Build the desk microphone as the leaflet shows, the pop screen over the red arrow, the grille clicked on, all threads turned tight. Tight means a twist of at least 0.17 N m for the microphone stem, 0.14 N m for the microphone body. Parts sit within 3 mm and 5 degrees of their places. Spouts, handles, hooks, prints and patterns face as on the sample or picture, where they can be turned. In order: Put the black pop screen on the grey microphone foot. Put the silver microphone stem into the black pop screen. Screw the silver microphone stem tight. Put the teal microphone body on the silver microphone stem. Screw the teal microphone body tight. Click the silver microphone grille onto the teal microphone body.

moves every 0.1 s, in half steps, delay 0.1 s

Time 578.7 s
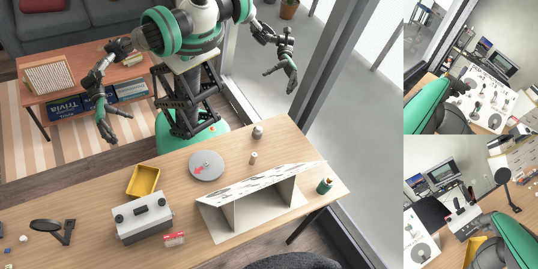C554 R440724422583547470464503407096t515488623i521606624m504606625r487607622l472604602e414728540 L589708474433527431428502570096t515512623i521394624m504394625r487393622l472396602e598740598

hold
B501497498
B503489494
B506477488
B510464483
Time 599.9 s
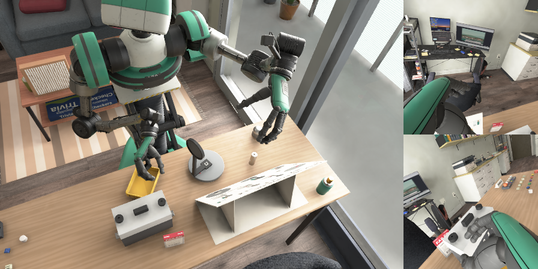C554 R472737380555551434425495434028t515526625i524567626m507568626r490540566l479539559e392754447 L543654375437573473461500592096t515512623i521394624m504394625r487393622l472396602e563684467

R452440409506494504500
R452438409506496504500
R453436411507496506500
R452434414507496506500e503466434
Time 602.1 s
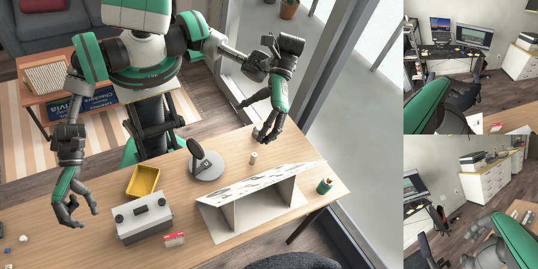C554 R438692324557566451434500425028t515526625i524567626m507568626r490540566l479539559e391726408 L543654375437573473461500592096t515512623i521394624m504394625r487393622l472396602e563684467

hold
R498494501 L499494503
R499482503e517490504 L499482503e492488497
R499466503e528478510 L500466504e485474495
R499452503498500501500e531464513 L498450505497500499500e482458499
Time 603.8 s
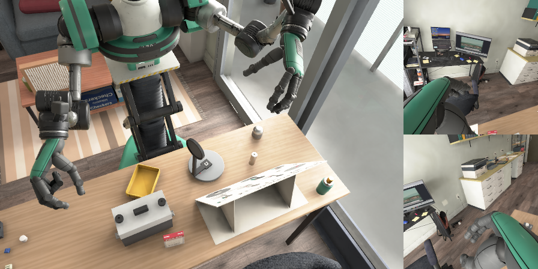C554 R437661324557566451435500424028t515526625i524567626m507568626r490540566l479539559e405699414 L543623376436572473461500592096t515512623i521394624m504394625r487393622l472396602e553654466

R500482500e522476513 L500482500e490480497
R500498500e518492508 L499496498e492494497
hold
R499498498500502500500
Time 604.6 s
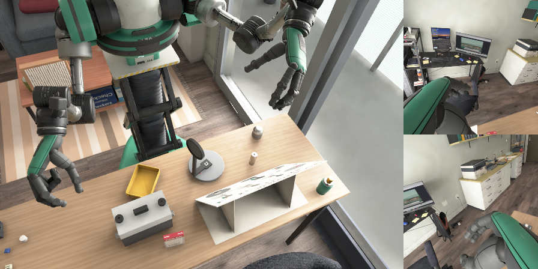C554 R437658324556566450434500425028t515526625i524567626m507568626r490540566l479539559e410694417 L543620375437572473461500592096t515512623i521394624m504394625r487393622l472396602e552650466

B498515489
B496524483
L509498507500500500500 B495532477
B494539472
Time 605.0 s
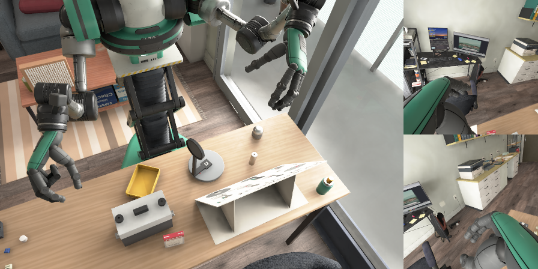C554 R436658328555566449431500427028t515526625i524567626m507568626r490540566l479539559e412694421 L543620375436573475464500593096t515512623i521394624m504394625r487393622l472396602e555650466

B494545467
B493550464
B493554461
B493556459
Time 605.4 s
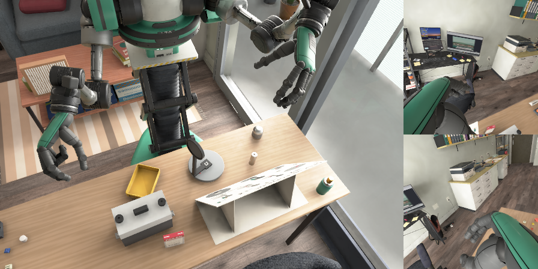C554 R436658340550566444425500434028t515526625i524567626m507568626r490540566l479539559e420694434 L548620378434573481473500596096t515512623i521394624m504394625r487393622l472396602e567649466

R504498500 B493557458
B493557459
B493556460
B493552462
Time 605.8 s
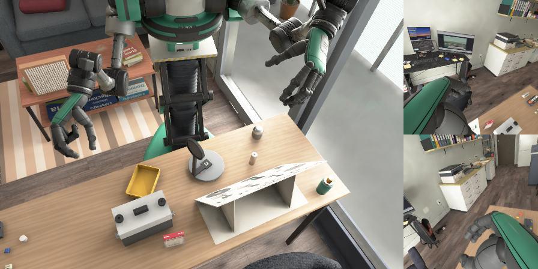C554 R438658355543566438418500443028t515526625i524567626m507568626r490540566l479539559e432694450 L553620379432573489484500599096t515512623i521394624m504394625r487393622l472396602e582649465

B494548465
B494542470
B495536474
B496528480
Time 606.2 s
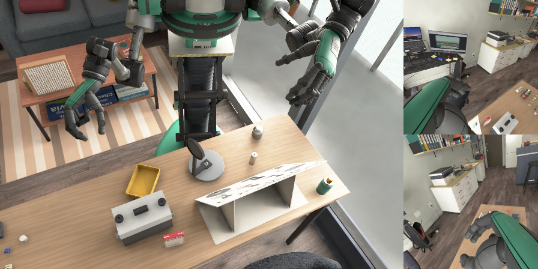C554 R441658367536566434413500451028t515526625i524567626m507568626r490540566l479539559e445694462 L558620380431572496494500600096t515512623i521394624m504394625r487393622l472396602e595649462

B497520485
B498511492
hold
hold
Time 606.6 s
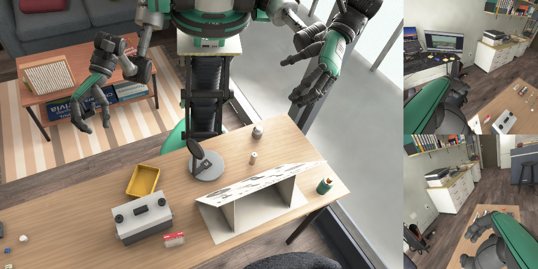C554 R443658372534566433411500455028t515526625i524567626m507568626r490540566l479539559e451694468 L560620380431572498498500600096t515512623i521394624m504394625r487393622l472396602e600649461

hold
hold
hold
hold
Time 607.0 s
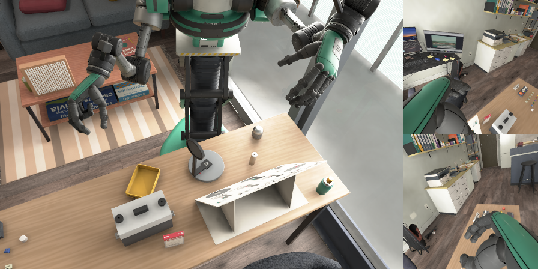C554 R441658371534566433411500455028t515526625i524567626m507568626r490540566l479539559e450694468 L558620380431573498498500600096t515512623i521394624m504394625r487393622l472396602e600649461

hold
hold
hold
hold
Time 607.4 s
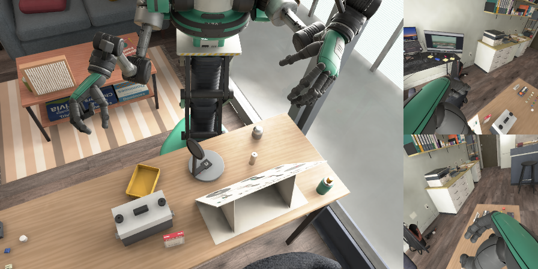C554 R442658371534566433411500455028t515526625i524567626m507568626r490540566l479539559e451694468 L559620380431573498498500600096t515512623i521394624m504394625r487393622l472396602e600649461

Li501500500r500507501l500501501
Li502500500m501500500r500533498l502518507
Lm502500500r502561474l505549500
Li502500500r502554453l507562474
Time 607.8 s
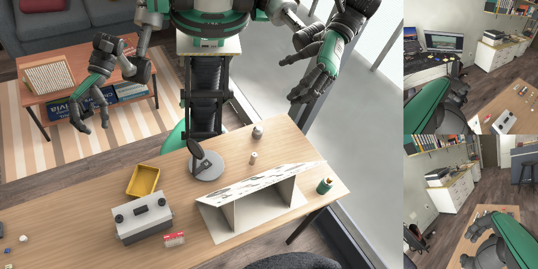C554 R442658371534566433411500455028t515526625i524567626m507568626r490540566l479539559e451694468 L559620380431573498498500600096t515512623i523395624m505394625r487417622l473408608e600649461

Lr504529453l505542452
Lr502506473l503515462
Lr500501491
Lr500500495l500499494
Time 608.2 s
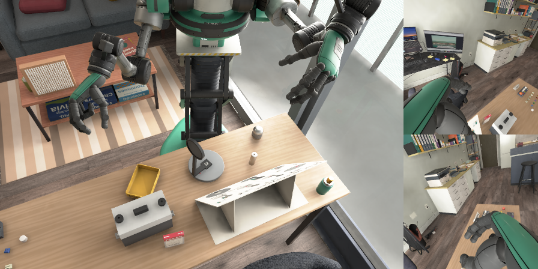C554 R442658371534566433411500455028t515526625i524567626m507568626r490540566l479539559e451694468 L559620380431573498498500600096t515512623i524395624m506394625r490460570l478462564e600649461

L502512506499500498500t500495501i500508501m500505500
L506540515500498494500t500490501i500514501m500511500
L509572522499498487500t500489501i500514500m500512500
L511592528500498485500t500487500i500511500m500512500
